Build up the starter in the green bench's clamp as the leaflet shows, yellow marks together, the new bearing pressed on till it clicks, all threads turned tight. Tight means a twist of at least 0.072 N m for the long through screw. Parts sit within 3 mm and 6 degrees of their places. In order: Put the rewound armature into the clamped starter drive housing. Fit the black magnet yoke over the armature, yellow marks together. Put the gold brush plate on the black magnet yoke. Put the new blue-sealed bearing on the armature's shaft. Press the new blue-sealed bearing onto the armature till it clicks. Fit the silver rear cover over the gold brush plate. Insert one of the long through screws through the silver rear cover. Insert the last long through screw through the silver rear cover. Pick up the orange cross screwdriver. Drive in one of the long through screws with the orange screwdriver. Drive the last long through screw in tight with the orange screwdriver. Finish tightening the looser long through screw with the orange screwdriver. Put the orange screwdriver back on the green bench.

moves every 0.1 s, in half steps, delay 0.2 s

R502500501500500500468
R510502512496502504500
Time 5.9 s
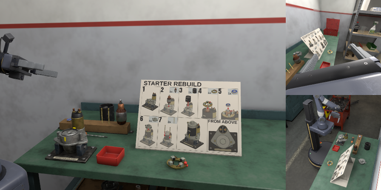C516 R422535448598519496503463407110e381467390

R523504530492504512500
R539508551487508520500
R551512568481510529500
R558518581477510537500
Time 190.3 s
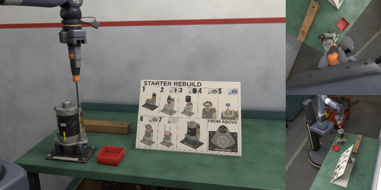C516 R437535471500600500565500424031e385467405

R504508497500612500500
R502508496500614500500
R502508496500614500500
R500508496500614500500
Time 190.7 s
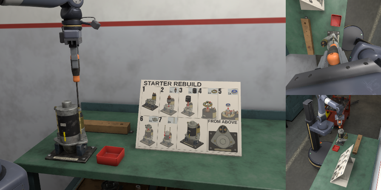C516 R437535470499600501494500400031e385467404

R499508497500614500500
R499508497500614500500
R499508497498614499500
R498508499498614499500
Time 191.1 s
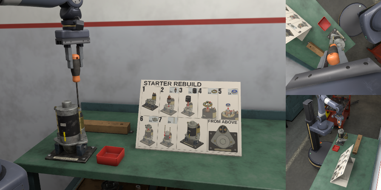C516 R437535470499600501421500438031e385467404

R498508499498612499500
R498508499500612500500
R498508499500614500500
R497508501498612499500
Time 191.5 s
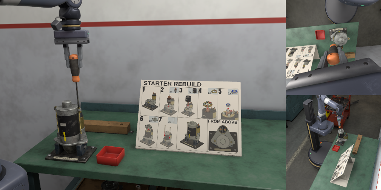C516 R436535470499600501400499509031e384467403

R499508502498614499500
R500508500500606500500
R500508500500568500500
R501508498498524499500
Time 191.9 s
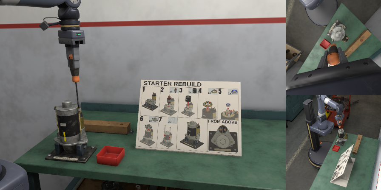C516 R435535470499600501440499580031e384467403

hold
R503508499
R503508499498506499500
R502508501498540499500
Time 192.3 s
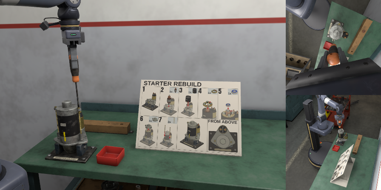C516 R435535470499600501457499590031e384467403

R500508500498574499500
R502508501498588499500
R502508501499586502500
R502508501499554502500
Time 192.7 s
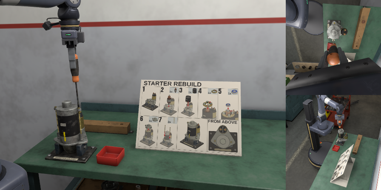C516 R435535470500600501501499600031e384467403

hold
R501508498498504499500
hold
R501508498
